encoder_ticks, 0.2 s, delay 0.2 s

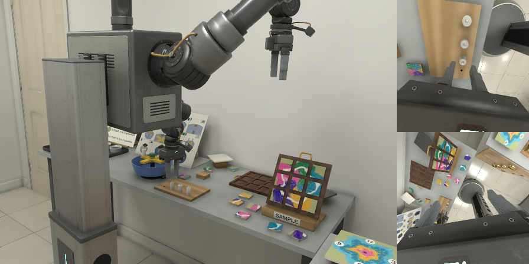R joints 153 43 -128 122 -77 42 -156, 402 -331 1338, 0 0 -100, -72 -70 0, 110. L joints 76 14 -119 112 -64 -24 -85, 363 125 883, 0 0 -100, -100 1 0, 35. Torso joints 885. Base. Camera -545 -888 1415, 70 67 -24, 69 -72 2
3792,2540,595,3438,1174,2522,277,110,2918,2211,690,3325,1320,1774,1080,35,885,0,0,2048

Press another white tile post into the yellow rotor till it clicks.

3792,2540,595,3438,1174,2522,278,110,2867,2209,674,3255,1361,1751,1013,35,885,0,0,2048
